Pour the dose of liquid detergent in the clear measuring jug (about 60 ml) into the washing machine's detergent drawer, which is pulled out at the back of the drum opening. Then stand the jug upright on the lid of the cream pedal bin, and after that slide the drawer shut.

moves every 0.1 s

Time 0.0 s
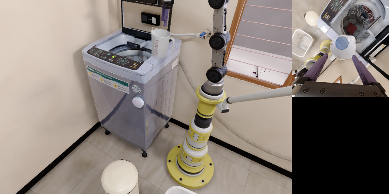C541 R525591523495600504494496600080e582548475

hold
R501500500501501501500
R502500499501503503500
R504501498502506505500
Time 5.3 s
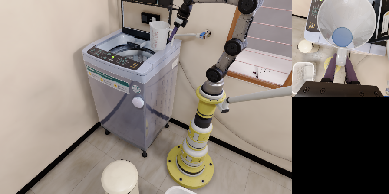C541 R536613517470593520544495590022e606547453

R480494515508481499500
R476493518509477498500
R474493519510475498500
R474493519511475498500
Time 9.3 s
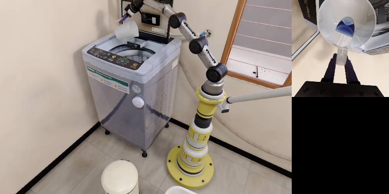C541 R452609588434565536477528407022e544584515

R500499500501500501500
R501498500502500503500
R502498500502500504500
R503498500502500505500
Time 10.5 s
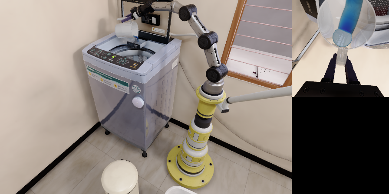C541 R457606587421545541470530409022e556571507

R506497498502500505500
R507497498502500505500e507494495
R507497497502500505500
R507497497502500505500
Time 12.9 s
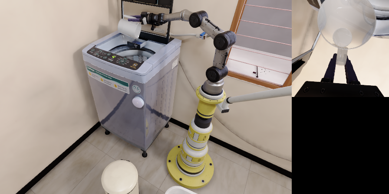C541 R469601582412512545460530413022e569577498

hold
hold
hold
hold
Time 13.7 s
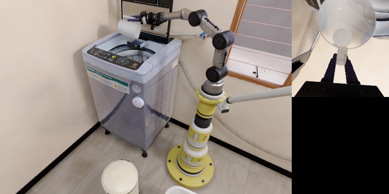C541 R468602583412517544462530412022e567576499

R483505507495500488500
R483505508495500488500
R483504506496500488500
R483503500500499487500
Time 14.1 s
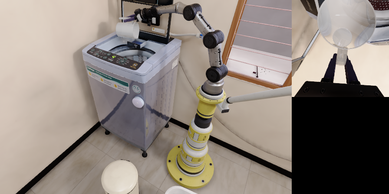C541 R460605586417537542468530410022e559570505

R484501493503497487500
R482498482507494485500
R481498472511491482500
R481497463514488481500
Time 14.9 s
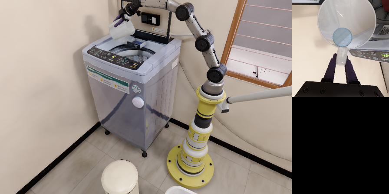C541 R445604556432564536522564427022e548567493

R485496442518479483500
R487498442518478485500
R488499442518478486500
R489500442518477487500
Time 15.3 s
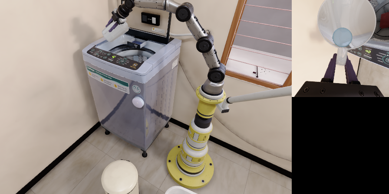C541 R439603530437570534557571459022e546564482

R489503442517476488500
R490505442517476489500
R492508441518476489500
R493513439517475490500
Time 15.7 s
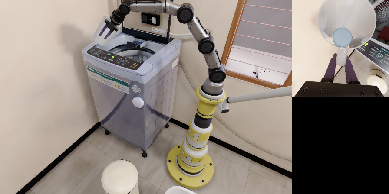C541 R434605504438572530577564504022e545563471

R494517436516475490500
R497523434513476491500
R499530434510478491500
R501537436506482492500
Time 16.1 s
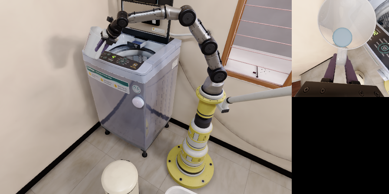C541 R433615476439576522576548544022e544563461

R504543439503485492500
R508547443501487492500
R510550446500490492500
R511553449500491492500
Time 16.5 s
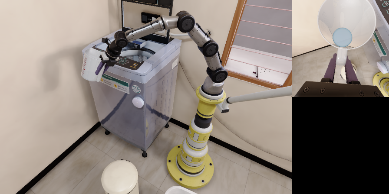C541 R436636450445583513571537560022e540567452

R512555451500492492500
R515557455501492492500
R516559457502492493500
R516560460502492494500
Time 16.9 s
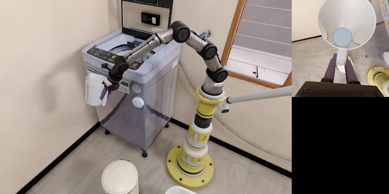C541 R442662429455589508567528569022e534575443

R517561462502492494500
R518562464503491494500
R519562466503491495500
R519563469504490496500
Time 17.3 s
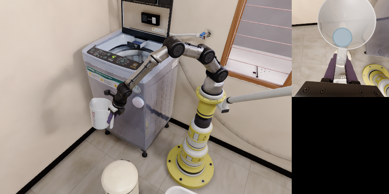C541 R450689413462592506559519579022e528588432

R520563470504489496500
R520564471504488497500
R520565473504488497500
R520566476504488497500
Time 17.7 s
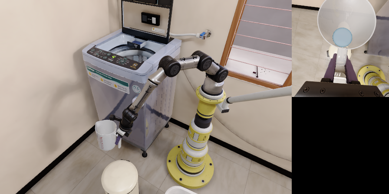C541 R459718400467594506545510589022e524606421

R520566478504488498500
R519564481504488499500
R517561483504489499500
R514556487503491499500
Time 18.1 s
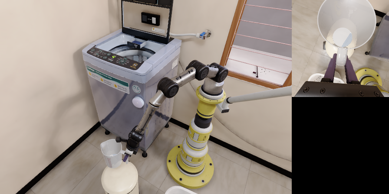C541 R468747392469595506528503596022e524629412

R511550490502493500500
R506544494501495501500
R503537497501497501500
R500527499
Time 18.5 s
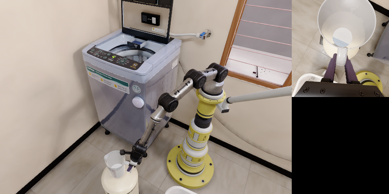C541 R471768389469595506520500598022e525649409

R499517500
R499507500
R500502500500501500500
hold
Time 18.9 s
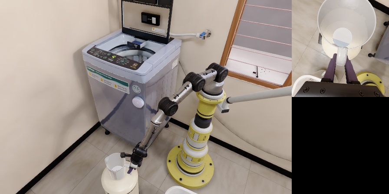C541 R471772389469595506521501598022e525654410

hold
hold
R499501500
R499503500
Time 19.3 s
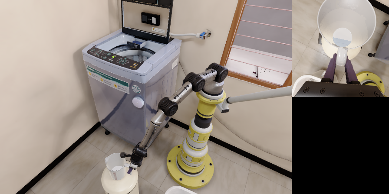C541 R471773389469595506521500598022e525654410

R500504501
R500504500
R500504500
R500504500
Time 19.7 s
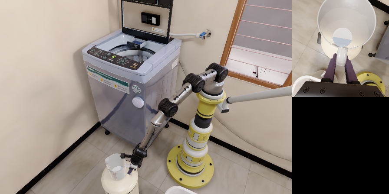C541 R471775389469595506521500598022e526656410

R500504500
R500504500
R499503500
R499503501
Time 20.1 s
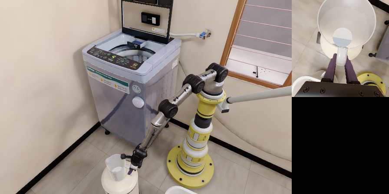C541 R471777389469595506521500598022e526658410

R500502500
R500502500
R499502500
R500503500
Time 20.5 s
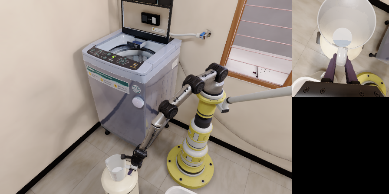C541 R471777389469595506521500598022e526659410

R501504500
R501499500
hold
hold
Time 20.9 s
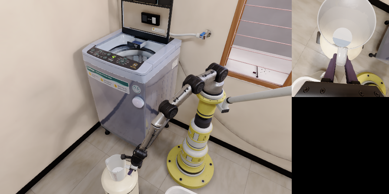C541 R471777389469595506521500598022e526659410

hold
hold
hold
R500500500500500500540
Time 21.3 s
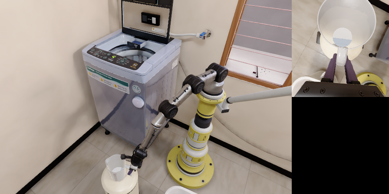C541 R471777389469595506521500598022e526659410

R500500500500500500540
R500500500500500500539
hold
hold
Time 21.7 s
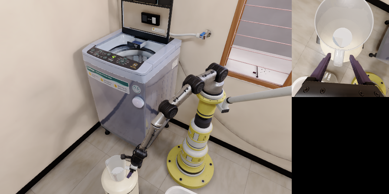C541 R471777389469595506521501598065e526659410

hold
hold
hold
R500494500
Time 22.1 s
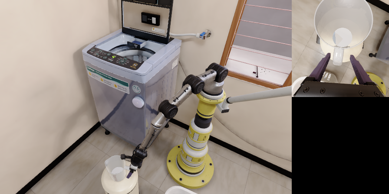C541 R471777389469595506521500598065e526659410

R501486500
R503475500
R504466500
R504457499
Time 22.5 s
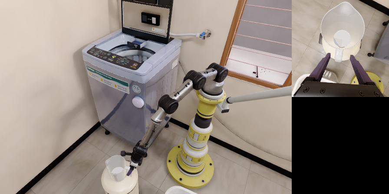C541 R472767389469595506521501598065e525647409

R504452500500501500500
R500447504498504500500
R496443510497507500500
R491439516496510500500
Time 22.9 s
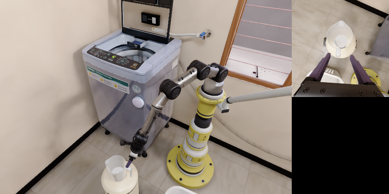C541 R472743391468595505526504597065e526624411

R487436521495513500497
R484435525494516501500
R482434529494518502490
R481435533494518502500
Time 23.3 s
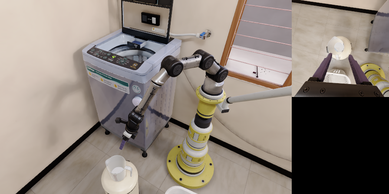C541 R465715401467594503547513587052e527600422

R481437536494518501490
R481439538494518501500
R481440540494517502490
R481442542495517502500
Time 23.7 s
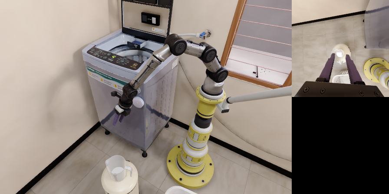C541 R457687418465594503568523570032e532582436

R482443544495516502489
R483444547496515502500
R484446550497515502490
R485449552497514502500
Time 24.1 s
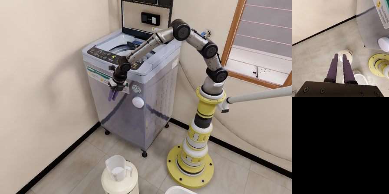C541 R449662439463593505582530550011e536572449

R486451555498512501489
R488453558499512501500
R490456560501511501500
R492461563502511500500
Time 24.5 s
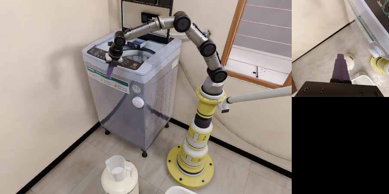C541 R444641464463592510588532534000e538568460

R494466567503511500500
R497472571505510499500
R501478573507510498500
R504487574508511497500
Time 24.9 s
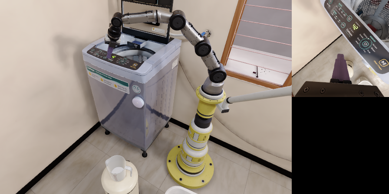C541 R443628495467592521593529521000e536570471

R506493576508511496500
R510501577509511494500
R513507576511511493500
R516514574512511493500
